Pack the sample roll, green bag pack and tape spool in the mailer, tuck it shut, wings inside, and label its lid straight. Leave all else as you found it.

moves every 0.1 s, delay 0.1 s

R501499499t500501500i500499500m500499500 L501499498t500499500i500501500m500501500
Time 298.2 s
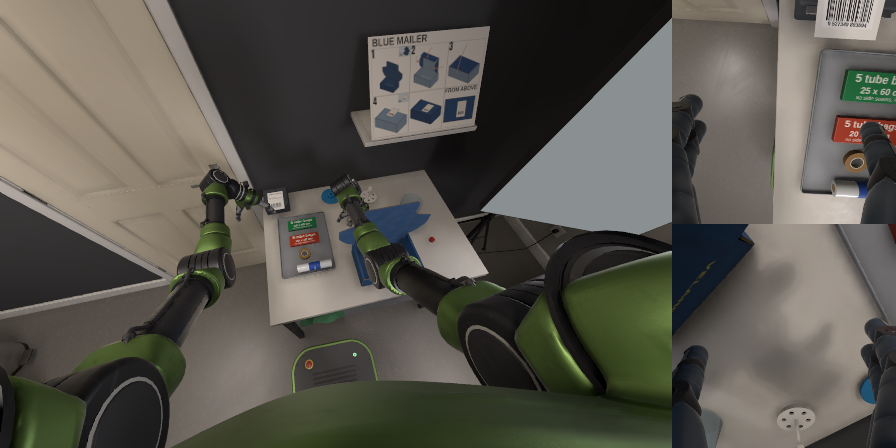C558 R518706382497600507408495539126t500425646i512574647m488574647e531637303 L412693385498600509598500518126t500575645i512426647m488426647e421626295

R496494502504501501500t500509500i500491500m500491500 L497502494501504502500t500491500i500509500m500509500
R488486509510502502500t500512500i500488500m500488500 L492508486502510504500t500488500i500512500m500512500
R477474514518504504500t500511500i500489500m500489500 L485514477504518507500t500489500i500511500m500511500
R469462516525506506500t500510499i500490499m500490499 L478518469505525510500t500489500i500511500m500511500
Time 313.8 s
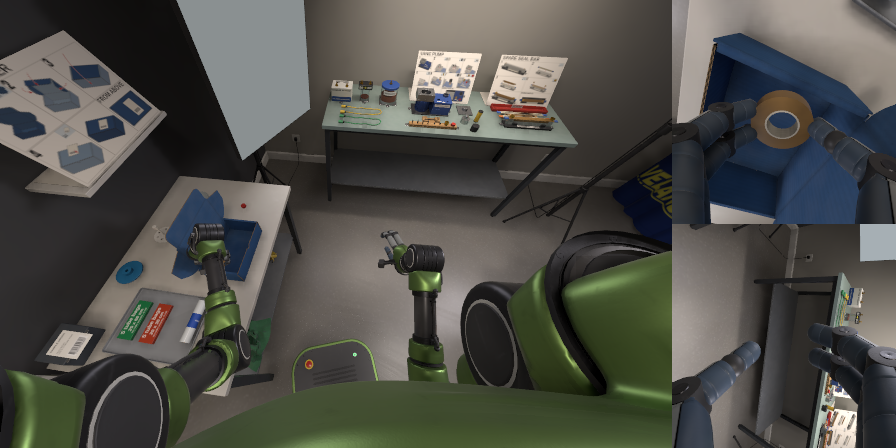C558 R543675342476555580484416552039t500471645i512528647m488528647e547650222 L380707339498600509402500482041t500529645i512470647m488470646e430650258

hold
L500502500501501500500
hold
L500499499
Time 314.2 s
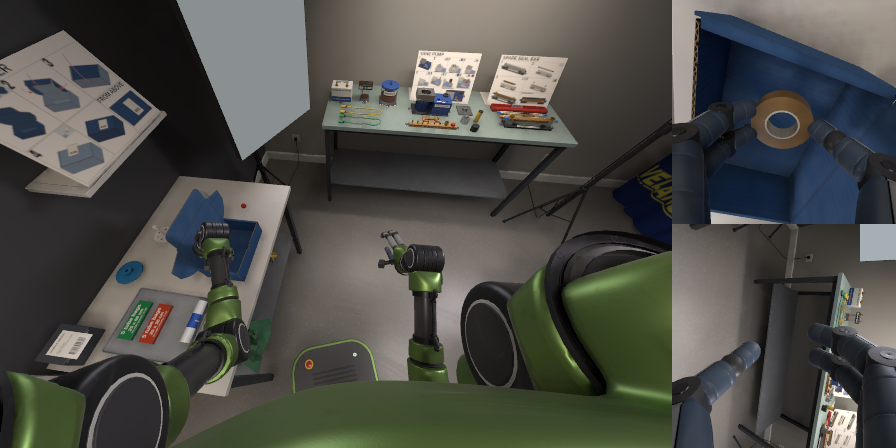C558 R543675342476555580484416552039t500471645i512528647m488528647e547650222 L380710342498599510401499487041t500529645i512470647m488470646e430650258

L500500500
L500505500
L500513500
L500523499
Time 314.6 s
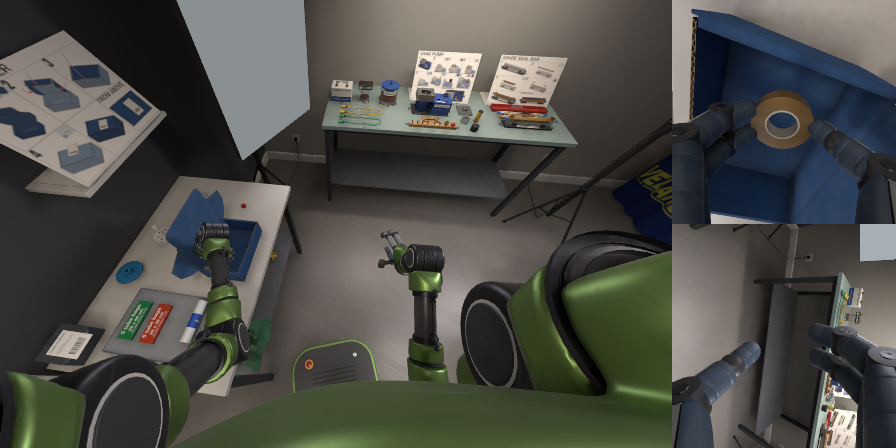C558 R543675342476555580484416552039t500471645i512528647m488528647e547650222 L380712342498599510401499487041t500529645i512470647m488470646e430650258

L500531499
L499534500
L499532500
L500527500
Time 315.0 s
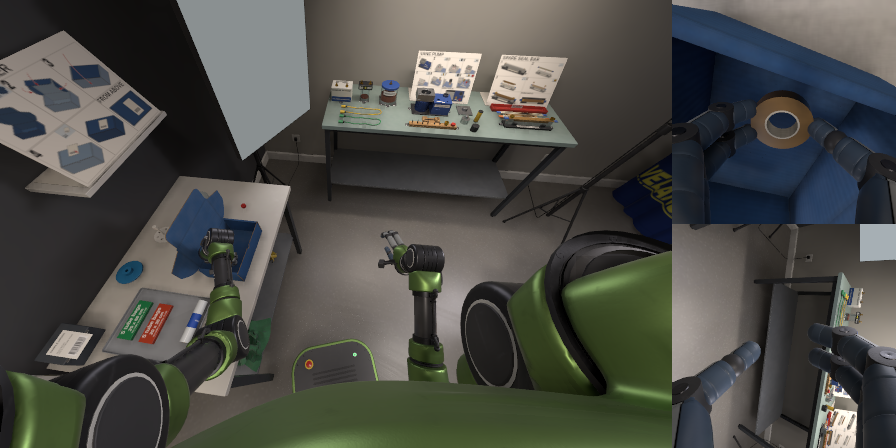C558 R543675342476555580484416552039t500471645i512528647m488528647e547650222 L379723342498599510401499487041t500529645i512470647m488470646e429649261

L500521499
L501515499
L501510499t500485496i500515496m500514497
L501505500t500495499i500505499m500505499
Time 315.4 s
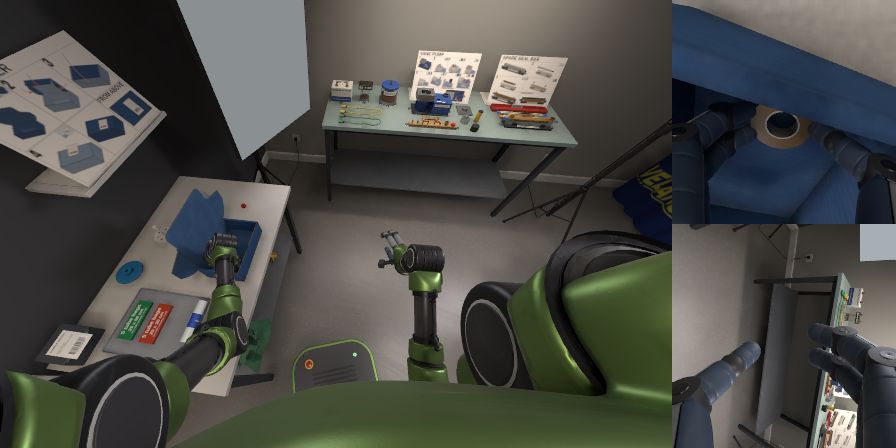C558 R543675342476555580484416552039t500471645i512528647m488528647e547650222 L379729342498599510401499487041t500529645i512470647m488470646e429649262

Lt500501500i500499500m500499500
Lt500502500i500498500m500498500
L500499499t500503500i500496500m500497500
Lt500503500i500496500m500496500
